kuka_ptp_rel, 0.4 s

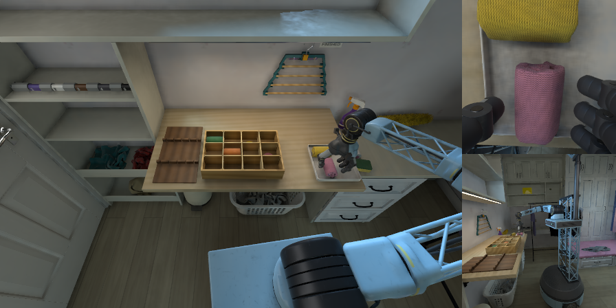R joints 91 82 80 114 93 -77 -60, 531 -369 61, 0 0 -100, -15 -99 0, 75, tips 0 -49 176, 30 48 178, 0 48 178, -30 48 178. Torso joints 585. Base. Camera 15 192 881, 62 -9 -78, -14 -99 0

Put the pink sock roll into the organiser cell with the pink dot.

PTP_REL {A1 -0.06, A2 0.04, A3 -0.11, A4 0.02, A5 -0.08, A6 0.09, A7 0.09}
GRIP(73.3)
SET_thumb({thumb_x 0.0, thumb_y 2.6, thumb_z 0.0})
SET_index({index_x 0.0, index_y -1.9, index_z 0.0})
SET_middle({middle_x 0.0, middle_y -2.4, middle_z 0.0})
SET_ring({ring_x 0.0, ring_y -2.1, ring_z 0.1})
